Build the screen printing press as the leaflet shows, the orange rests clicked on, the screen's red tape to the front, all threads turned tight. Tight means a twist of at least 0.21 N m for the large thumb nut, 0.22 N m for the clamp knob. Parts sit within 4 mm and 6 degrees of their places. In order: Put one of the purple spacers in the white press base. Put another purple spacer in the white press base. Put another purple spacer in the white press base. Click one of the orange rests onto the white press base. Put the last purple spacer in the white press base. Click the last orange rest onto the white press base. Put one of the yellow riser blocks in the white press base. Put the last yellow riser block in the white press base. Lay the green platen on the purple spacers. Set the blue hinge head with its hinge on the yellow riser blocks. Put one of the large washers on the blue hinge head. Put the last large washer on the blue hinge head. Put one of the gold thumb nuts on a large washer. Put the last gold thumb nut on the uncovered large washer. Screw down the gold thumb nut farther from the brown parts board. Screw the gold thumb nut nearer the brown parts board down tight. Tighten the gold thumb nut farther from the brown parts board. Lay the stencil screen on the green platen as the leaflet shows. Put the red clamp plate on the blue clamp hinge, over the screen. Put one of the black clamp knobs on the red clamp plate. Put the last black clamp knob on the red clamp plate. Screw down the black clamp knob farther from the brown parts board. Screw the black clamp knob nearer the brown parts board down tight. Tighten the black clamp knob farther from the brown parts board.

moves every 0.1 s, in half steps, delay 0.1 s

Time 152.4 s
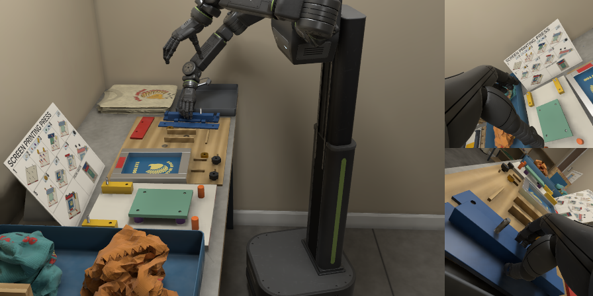C529 R464732745498598481487481403031t512518605i517561605m503561606r490562602l477563592e517644796 L472618600500600500598500518081t513510603i518411604m503410605r489410602l476412586e561581566

R499498502499498502500i500495500r500495500l500495500
Rt500505500i500495500m500494500r500495500l500495500
Rt500501500i500499500m500499500r500494500l500495500
Rt501513496i500494498m500497498r500494500l500495500
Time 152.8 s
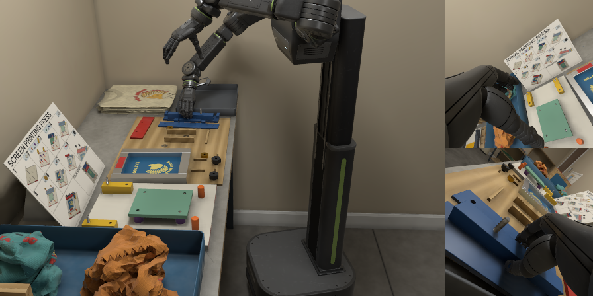C529 R464732745497598481488481403022t513521605i517556606m503556606r490557602l477557592e516644796 L472618600500600500598500518081t513510603i518411604m503410605r489410602l476412586e561581566

Rt503526490i500488496m500494497r500496499
Rt504534484i500483494m500491496r500494498l500499500
Rl500498500
Ri499483494m501490497
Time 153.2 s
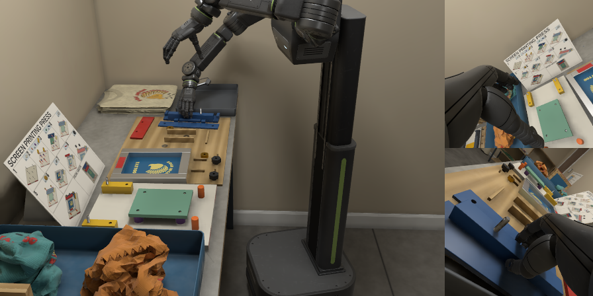C529 R464732745497598481488481403019t513524604i518555605m503556605r489556603l477555592e516644796 L472618600500600500598500518081t513510603i518411604m503410605r489410602l476412586e561581566

Rr501494498
Rl500497499
R501486498t503532485
R503464499
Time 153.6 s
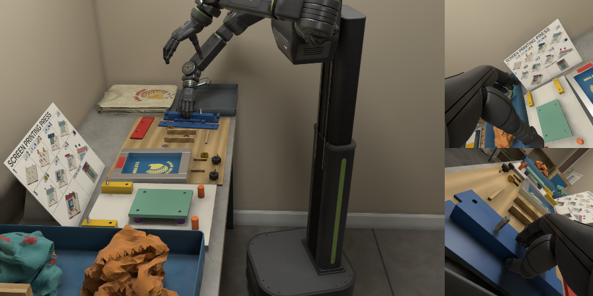C529 R464732745497598481488481403019t513524604i518555605m504555606r489555603l477553591e516644796 L472618600500600500598500518081t513510603i518411604m503410605r489410602l476412586e561581566

R501438498500502500500
R503414499
R504400500t501531486i499480493l500501501
R504404500
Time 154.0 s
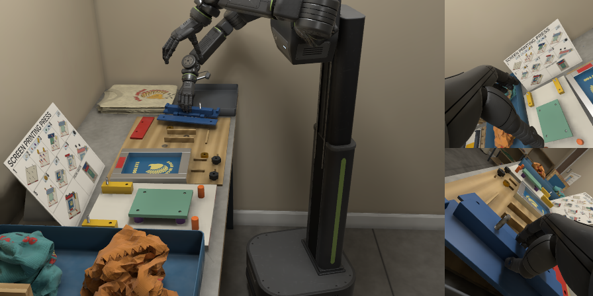C529 R463723745497598482487481403019t515524604i517556606m504555606r490555603l477552591e518639799 L472618600500600500598500518081t513510603i518411604m503410605r489410602l476412586e561581566

R503428499
R501458498t500531486l501499500
R501480498
hold
